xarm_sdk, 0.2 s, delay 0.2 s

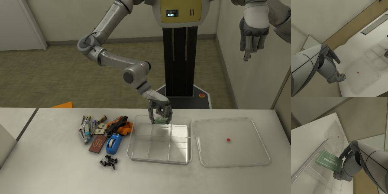R 683 -89 848, 53 0 -85, 7 100 5, 29, tips 13 19 134, 16 79 135, 7 49 68, -11 46 61. L 626 199 1146, 0 0 -100, -100 0 0, 25, tips 14 -22 134, 16 -80 135, 7 -47 80, -11 -44 71. Camera 1240 -21 1546, -70 -15 -69, -11 99 -11
right.set_servo_cartesian([682.7, -89.3, 848.5, 176.9, 31.9, 174.6])
right.set_gripper_position(235)
right.move_thumb(13.4, 19.0, 134.0)
right.move_index(16.3, 79.2, 135.3)
right.move_middle(6.6, 48.5, 68.0)
right.move_ring(-11.0, 46.3, 60.6)
left.set_servo_cartesian([626.2, 199.2, 1146.4, 179.9, 0.0, -90.0])
left.set_gripper_position(208)
left.move_thumb(13.8, -21.7, 134.5)
left.move_index(15.9, -79.7, 135.1)
left.move_middle(6.6, -46.9, 80.5)
left.move_ring(-10.6, -43.6, 71.1)

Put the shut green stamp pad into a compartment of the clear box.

right.set_servo_cartesian([683.4, -89.3, 813.3, 177.0, 32.6, 174.6])
right.set_gripper_position(108)
right.move_thumb(16.4, 41.0, 129.9)
right.move_index(19.1, 58.3, 130.2)
right.move_middle(6.6, 47.7, 68.6)
right.move_ring(-11.0, 46.4, 60.5)
left.move_thumb(13.5, -21.8, 134.5)
left.move_index(15.7, -79.9, 135.1)
left.move_middle(6.5, -46.8, 80.9)
left.move_ring(-10.2, -43.5, 71.3)
